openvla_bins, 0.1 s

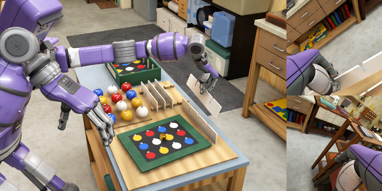R -127 76 671, 2 85 53, 96 13 -25, 96, tips 15 -12 123, 21 106 124, 4 106 125, -13 107 122. L 259 -18 1301, -25 87 43, -91 -5 -42, 0, tips 15 -39 124, 24 -53 126, 6 -54 125, -10 -42 56. Base. Camera 825, -2 -85 -53

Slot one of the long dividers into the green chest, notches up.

128 128 128 128 128 128 255 128 128 128 128 128 128 128 128 128 128 128 128 128 128 128 128 128 128 0 128 128 128 128 128 128 128 128 128 128 128 128 120 138 128
